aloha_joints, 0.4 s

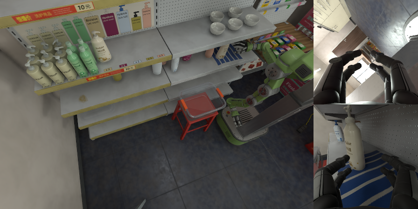R joints -4 -12 48 71 89 -73 45, 597 41 830, 49 85 -18, 87 -50 -1, 76, tips 19 -46 146, 18 46 146, -18 46 147, -18 -46 147. L joints 1 -18 9 43 111 147 -109, -67 235 452, -97 14 -19, 4 -71 -71, 20, tips 18 18 146, 18 -18 147, -18 -18 147, -18 18 147. Torso joints 519. Base. Camera -277 1190 1863, 45 -16 -88, -33 -94 0
[0.019, -0.317, 0.162, 0.744, 1.931, 2.569, -1.903, 0.16, 0.018, 0.018, 0.146, 0.018, -0.018, 0.147, -0.018, -0.018, 0.147, -0.018, 0.018, 0.147, -0.062, -0.216, 0.833, 1.238, 1.552, -1.271, 0.790, 0.60, 0.019, -0.046, 0.146, 0.018, 0.046, 0.146, -0.018, 0.046, 0.147, -0.018, -0.046, 0.147, 0.519, 0.000, 0.000, 0.000]

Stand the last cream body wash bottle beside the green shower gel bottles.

[0.020, -0.318, 0.162, 0.744, 1.931, 2.568, -1.903, 0.15, 0.018, 0.018, 0.146, 0.018, -0.017, 0.146, -0.018, -0.018, 0.147, -0.018, 0.018, 0.146, -0.096, -0.233, 0.836, 1.253, 1.523, -1.235, 0.792, 0.65, 0.018, -0.051, 0.146, 0.018, 0.051, 0.146, -0.018, 0.051, 0.147, -0.018, -0.051, 0.146, 0.519, 0.000, 0.000, 0.000]
